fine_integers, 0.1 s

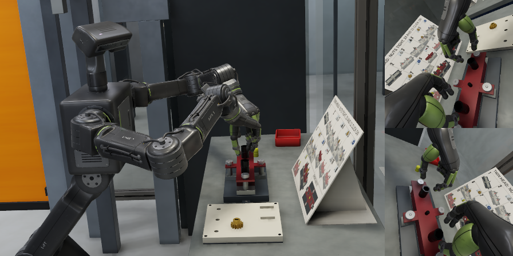R 487 -69 150, 0 1 -100, 70 71 1, 36, tips 15 22 124, 24 72 126, 6 72 125, -10 40 66, -21 39 60. L 486 78 149, 0 0 -100, -72 70 1, 36, tips 15 -22 124, 24 -72 125, 6 -72 125, -10 -40 66, -21 -39 59. Base. Camera 525 -1689 703, -12 95 -28, 99 10 -7
48734,-6851,14964,-11952,-29052,-199,3555,1494,2153,12440,2354,7223,12569,602,7193,12536,-964,4048,6625,-2141,3924,5978,48583,7753,14927,12197,-28921,-72,3561,1528,-2168,12392,2422,-7221,12519,608,-7236,12467,-1021,-4018,6608,-2130,-3937,5913,0,0,0

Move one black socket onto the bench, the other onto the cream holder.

48699,-6835,14062,-11949,-29054,-187,3571,1514,2170,12441,2351,7230,12567,597,7119,12539,-969,4060,6547,-2123,3923,6005,48548,7770,14025,12198,-28922,-76,3551,1542,-2150,12392,2419,-7227,12517,605,-7242,12463,-1027,-4026,6562,-2099,-3939,5913,-13,-11,-1
